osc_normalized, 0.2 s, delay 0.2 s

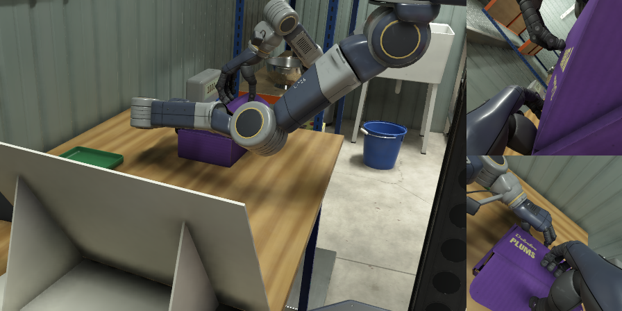R 454 -16 924, -11 0 -99, 99 1 -11, 53, tips 15 13 124, 21 81 126, 4 80 125, -12 75 122, -27 77 110. L 588 0 824, 2 -57 -82, -4 82 -57, 31, tips 15 -24 124, 24 -70 125, 6 -70 125, -10 -41 66, -21 -39 59. Base. Camera 34 1143 1280, 32 -87 -38, -93 -36 6

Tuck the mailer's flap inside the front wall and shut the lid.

[0.006, 0.001, -0.021, -0.002, -0.111, 0.000, -0.39, 0.000, 0.022, 0.000, 0.000, -0.027, -0.004, 0.000, -0.020, 0.001, 0.000, -0.022, 0.003, -0.006, -0.016, 0.006, 0.000, 0.000, 0.000, 0.000, 0.000, 0.000, 0.33, 0.000, 0.000, 0.000, 0.000, 0.000, 0.000, 0.000, 0.000, 0.000, 0.000, 0.000, 0.000, 0.000, 0.000, 0.000, 0.000, 0.000, 0.000]
